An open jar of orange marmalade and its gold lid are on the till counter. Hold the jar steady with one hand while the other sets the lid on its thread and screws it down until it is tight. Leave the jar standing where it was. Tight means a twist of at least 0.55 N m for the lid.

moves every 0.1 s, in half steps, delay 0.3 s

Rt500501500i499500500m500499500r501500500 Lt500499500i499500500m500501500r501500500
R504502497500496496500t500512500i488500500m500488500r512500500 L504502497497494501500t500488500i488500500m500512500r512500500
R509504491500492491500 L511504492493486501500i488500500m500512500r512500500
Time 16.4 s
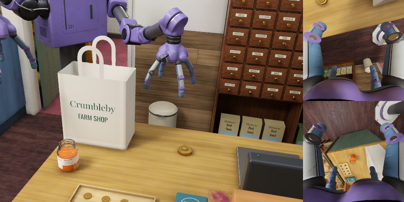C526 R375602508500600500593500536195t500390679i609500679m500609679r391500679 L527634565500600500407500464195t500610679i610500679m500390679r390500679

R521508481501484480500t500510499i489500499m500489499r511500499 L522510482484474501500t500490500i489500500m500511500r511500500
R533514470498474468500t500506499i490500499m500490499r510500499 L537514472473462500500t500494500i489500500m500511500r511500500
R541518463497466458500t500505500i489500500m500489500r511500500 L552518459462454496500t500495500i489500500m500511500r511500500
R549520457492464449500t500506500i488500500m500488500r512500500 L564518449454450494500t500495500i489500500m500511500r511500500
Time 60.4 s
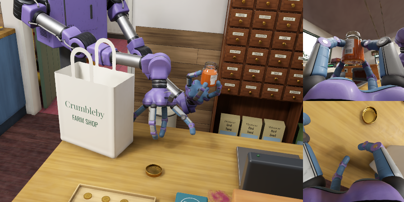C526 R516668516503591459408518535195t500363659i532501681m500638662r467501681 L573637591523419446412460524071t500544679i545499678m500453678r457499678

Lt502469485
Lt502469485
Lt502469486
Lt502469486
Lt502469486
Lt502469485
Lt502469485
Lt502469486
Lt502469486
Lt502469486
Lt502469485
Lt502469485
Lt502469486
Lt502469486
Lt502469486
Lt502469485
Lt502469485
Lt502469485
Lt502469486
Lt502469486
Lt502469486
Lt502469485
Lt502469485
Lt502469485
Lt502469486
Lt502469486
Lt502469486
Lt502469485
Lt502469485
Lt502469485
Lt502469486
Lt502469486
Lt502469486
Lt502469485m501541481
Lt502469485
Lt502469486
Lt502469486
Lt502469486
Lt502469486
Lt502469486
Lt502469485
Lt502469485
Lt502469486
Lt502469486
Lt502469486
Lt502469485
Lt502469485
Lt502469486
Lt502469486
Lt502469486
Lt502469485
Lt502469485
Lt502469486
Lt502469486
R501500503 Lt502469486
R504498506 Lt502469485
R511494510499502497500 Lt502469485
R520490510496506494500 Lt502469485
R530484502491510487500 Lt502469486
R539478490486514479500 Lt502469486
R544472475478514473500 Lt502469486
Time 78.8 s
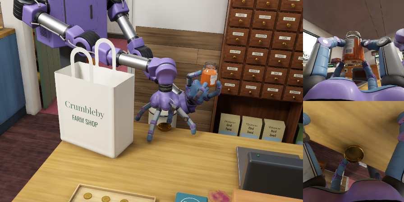C526 R524684554504600494412506547195t500363659i639500661m500638662r467501681 L573637591523419446412460524071t500544679i545500678m500453678r457500678

Lt502469485
Lt502468485
R500498500501502498500 Lt502468485
R498496499501506498500 Lt502469485
R496496500503506499500 Lt502469485
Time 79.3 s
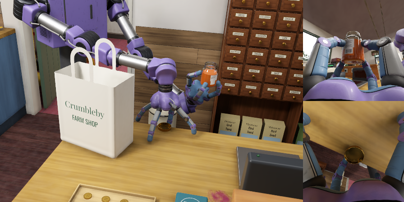C526 R524684554504600494412507547195t500363659i639500661m500638662r467501681 L573637591523419446412460524071t500544679i545500678m500453678r457500678

R497494501504506500500 Lt502469485
R498492499 Lt502468485
R499490497502504501500 Lt502468485
R498492499 Lt502469485
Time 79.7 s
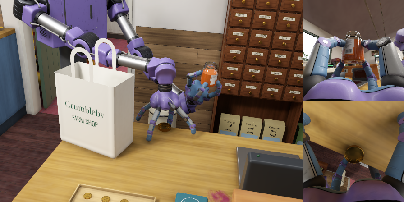C526 R524683554505600495414507550195t500363659i639500661m500638662r467501681 L573637591523419446412460524071t500544679i545500678m500453678r457500678

R499488497 Lt502469485
R499488497r502500499 Lt502468485
R498486495500504500500r503500499 Lt502468485
R498486495500506500500 Lt502468485
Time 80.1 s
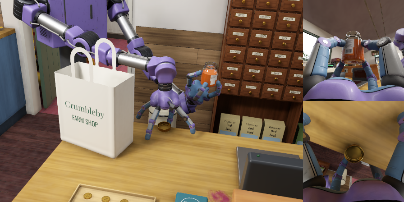C526 R523681553505600496415506552195t500363659i639500661m500638662r467501681 L573637591523419446412460524071t500544679i545500678m500453678r457500678

R499484493500506500500 Lt502469485
R500484491500506500500 Lt502469485
R498484490 Lt502468485
R496484491502504501500 Lt502468485
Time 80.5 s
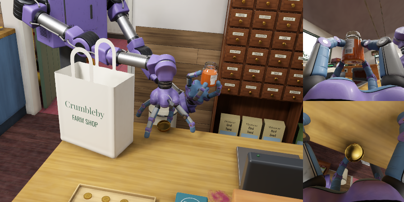C526 R523678552505600496417506555195t500363659i639500661m500638662r469501680 L573637591523419446412460524071t500544679i545500678m500453678r457500678

R496484491502506501500 Lt502468485
R497484489500506500500 Lt502469485
R495486488500506500500 Lt502469485
R493488487502506501500 Lt502468485
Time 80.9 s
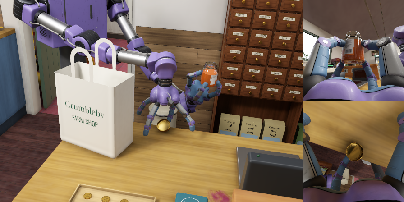C526 R523674550504600496419505558195t500363659i639500661m500638662r470501680 L573637591523419446412460524071t500544679i545500678m500453678r457500678

R491488487502506501500 Lt502468485
R491490487502504501500 Lt502468485
R490492488 Lt502468485
R490492488502500501500 Lt502468485
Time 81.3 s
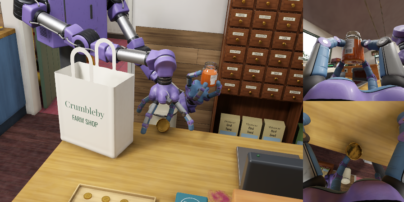C526 R521671547504600497422505562195t500363659i639500661m500638662r470501680 L573637591523419446412460524071t500544679i546500678m500453678r457500678

R490494488 Lt502468485
R489496486502498501500 Lt502468485i453508471
R489498486 Lt502468485
R491498487502498501500 Lt502468485
